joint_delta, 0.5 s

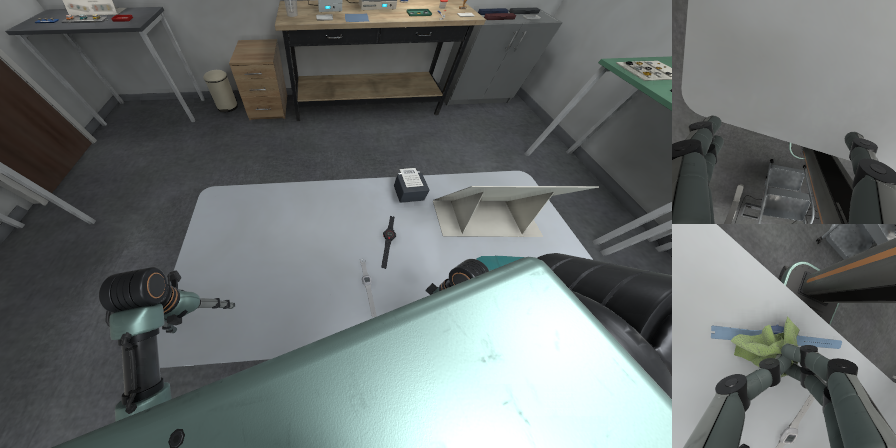R joints -49 50 116 56 -62 -101, 153 -330 68, -13 29 -95, -38 87 32, 0, tips 0 -1 145, 12 6 145, -12 8 148. L joints -8 13 124 14 -115 98, 353 275 184, 0 0 -100, 0 -100 0, 126, tips 0 75 145, 12 -74 147, -12 -74 147. Torso joints 826. Base. Head -20 57. Camera 117 -26 824, 51 -18 -84, -34 -94 0

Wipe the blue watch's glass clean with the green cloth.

R551388413469466397500t500531477i500479488m500470482 L501498499497499499500 B500500500
